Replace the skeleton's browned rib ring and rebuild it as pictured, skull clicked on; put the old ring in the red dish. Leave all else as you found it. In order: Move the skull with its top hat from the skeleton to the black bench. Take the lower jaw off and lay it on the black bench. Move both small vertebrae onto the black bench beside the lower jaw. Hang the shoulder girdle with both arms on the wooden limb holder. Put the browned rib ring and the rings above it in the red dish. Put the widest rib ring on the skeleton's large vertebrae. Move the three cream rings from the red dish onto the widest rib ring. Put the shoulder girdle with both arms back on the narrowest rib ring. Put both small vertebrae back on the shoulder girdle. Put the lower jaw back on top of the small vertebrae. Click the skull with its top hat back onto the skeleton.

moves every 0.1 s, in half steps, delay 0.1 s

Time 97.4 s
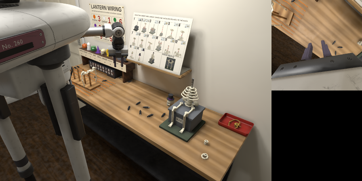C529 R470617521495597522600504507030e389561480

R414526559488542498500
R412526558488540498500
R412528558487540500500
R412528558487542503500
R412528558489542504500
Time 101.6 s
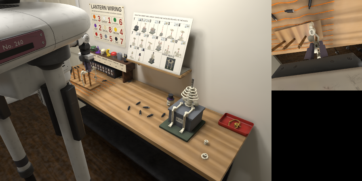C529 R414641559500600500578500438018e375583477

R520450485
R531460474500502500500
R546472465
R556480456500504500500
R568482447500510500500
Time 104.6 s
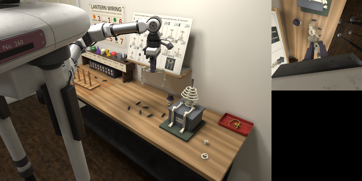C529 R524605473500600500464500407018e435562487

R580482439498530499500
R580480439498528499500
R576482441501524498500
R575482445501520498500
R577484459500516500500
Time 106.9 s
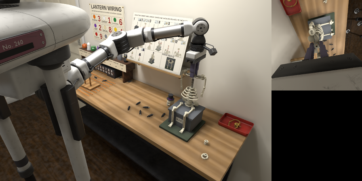C529 R570606459500600500432500427018e481565468

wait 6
R501506498
R500510497
R500514497
R500512500
R500512500
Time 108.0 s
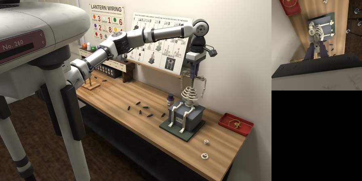C529 R570608458500600500432500427018e481566468

R500512500
hold
hold
hold
R500510500
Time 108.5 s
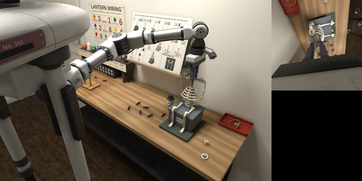C529 R570610458500600500432500427018e481566468

R500522500
R500540500
R500548500
R500544500
R500530500
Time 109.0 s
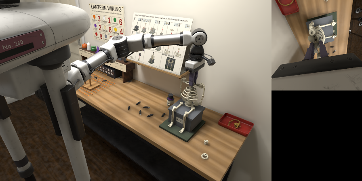C529 R570619458500600500432500427018e480570470

R500514500
hold
hold
hold
R500502500
hold
hold
R500502500500500500510
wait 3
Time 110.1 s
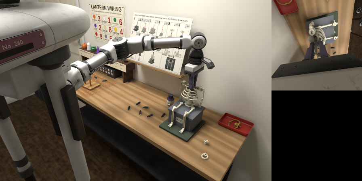C529 R570621458500600500432500427018e480572470

hold
hold
R500500500
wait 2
R500488500
R500472500
R500448500
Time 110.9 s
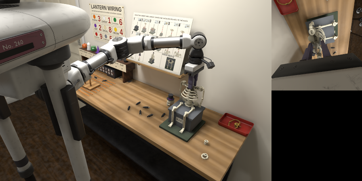C529 R570620459500600500432500427028e480572470

R501432498500500500505
R502434491
R504450483
R509478466
R517504447
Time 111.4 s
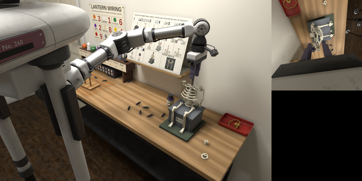C529 R571606455500600500432500426033e482564466

R524524426
R529532413
R530536406
R528542405
R526552411
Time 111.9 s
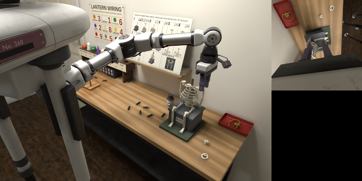C529 R577613435500600500432500427033e489567460

R525562418
R523576434500500500500
R517590450
R511600468
R505604481e508558499
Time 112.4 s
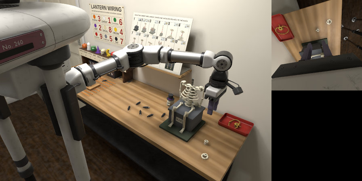C529 R583632417500600500432500427033e498575452

R502606491
R501606498
R502598501
R502586501
R500564500
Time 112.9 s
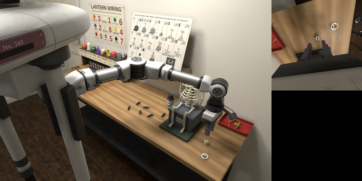C529 R583660415500600500432500427033e500590451

R500540500
R499518502
hold
R500500500
hold
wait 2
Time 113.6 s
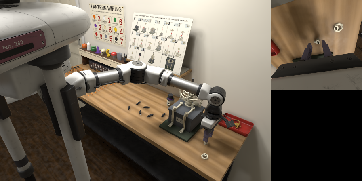C529 R583667415500600500432500427033e500594451

R500514500
R500530500500498500500
R500538500
R500534500
R500522500
hold
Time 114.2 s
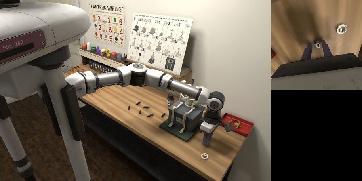C529 R583675415500600500433500426033e500598450

hold
R500500500500500500482
hold
hold
hold
hold
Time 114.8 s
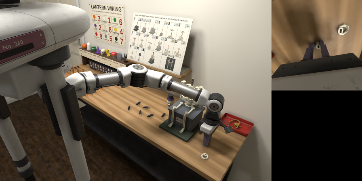C529 R583675415500600500433500426021e500598450

hold
hold
R500500500500500500493
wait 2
R500488500
R500472500
R499444502
R499422502
R497404503
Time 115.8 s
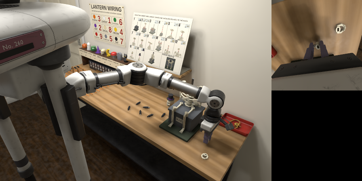C529 R583669415500600500433500426021e500595451

R494396508
R482396522
R470402537
R460408550
R456412554499502502500
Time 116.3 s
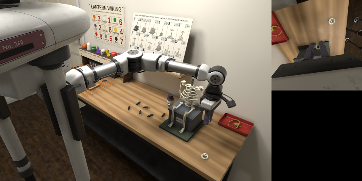C529 R578640421501600500433501426021e493579459

R456414557
R456414557
R455414559502500501500
R456416557
R463420558
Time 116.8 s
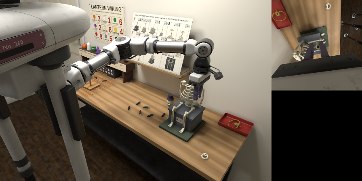C529 R568620435500600500432500427021e483569467

R475428562
R502444571
R525464574
R538490564
R538506549
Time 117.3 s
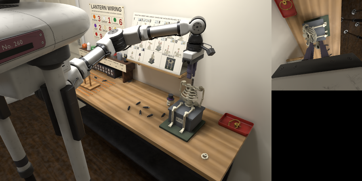C529 R565603452500600500432500426021e478562469

R526520529
R513526513
R505518504
hold
hold
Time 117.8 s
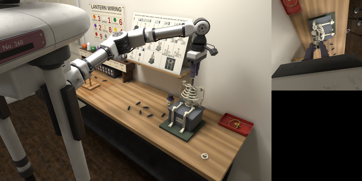C529 R571606460500600500432500427021e482565467

hold
hold
R500506500
R500510500
R500512500
R500512500
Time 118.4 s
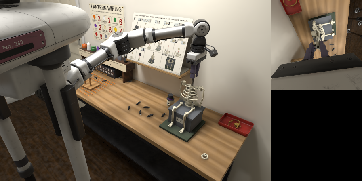C529 R571608459500600500432500427021e482565467

R500512500
R500512500
hold
hold
hold
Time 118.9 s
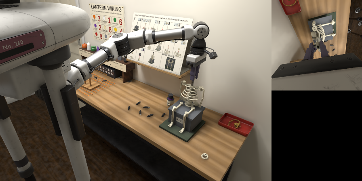C529 R571610459500600500432500427021e482567468

R500508500
R500516500
R500530500
R500536500
R500532500
R500522500
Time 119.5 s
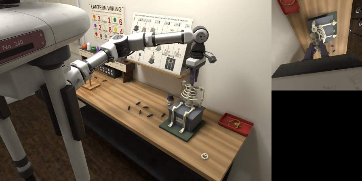C529 R571616459500600500432500427021e481569469

R500512500
hold
hold
R500500500500500500511
hold
hold
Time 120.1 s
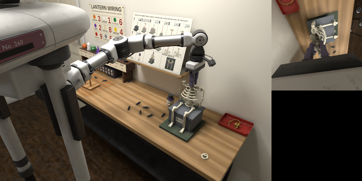C529 R571619459500600500432500427021e481571469

hold
hold
hold
R500486500
R500470500
R500448500
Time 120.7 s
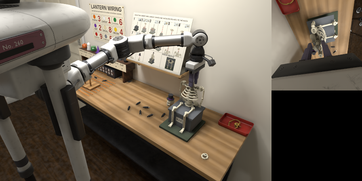C529 R571618459500600500432500427032e481570469

R497436497500500500511
R486444486
R473464470
R462488449
R457510429
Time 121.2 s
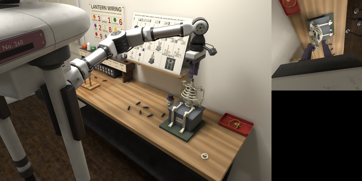C529 R568605456500600500432500426040e479563468

R470536416e491518514
R489556412
R509572412
R520576415
R525578418
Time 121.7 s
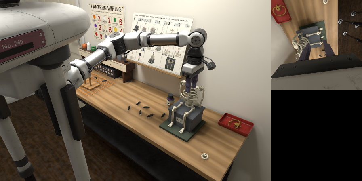C529 R562615435500600500432500426043e479567470

R524578419
R526578421
R526576421
R526576421
R525580422
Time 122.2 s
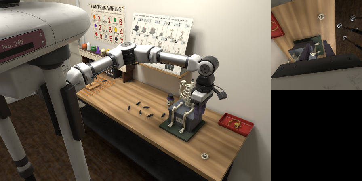C529 R569636414500600500432500427043e491577461

R523588431
R518592443
R513594459
R509590474
R503570487
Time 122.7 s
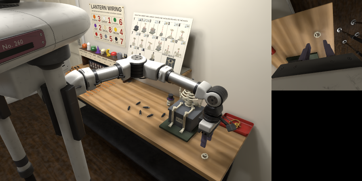C529 R574659397500600501432500427043e501589450

R501544496
R500520500
hold
hold
hold
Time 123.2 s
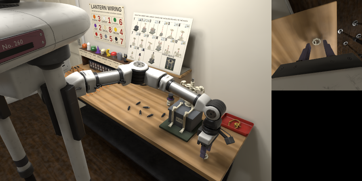C529 R574670395500600500432500427043e502594448

hold
R502510501
R503520500
R501526498
R500524500
R500516500
